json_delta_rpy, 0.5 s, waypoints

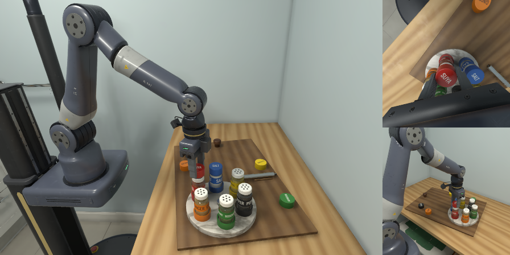R 492 -73 148, 1 -1 -100, 38 93 0, 44. Base. Camera 550 -625 556, -11 90 -43, 99 9 -6

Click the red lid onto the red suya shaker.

{"arm": {"position": {"x": 0.2, "y": 0.4, "z": -7.7}, "rotation": {"roll": 0.1, "pitch": 0.0, "yaw": 0.0}, "grip": 0.29}, "base": {"forward": -0.1, "left": -0.1, "turn_left": 0.0}}
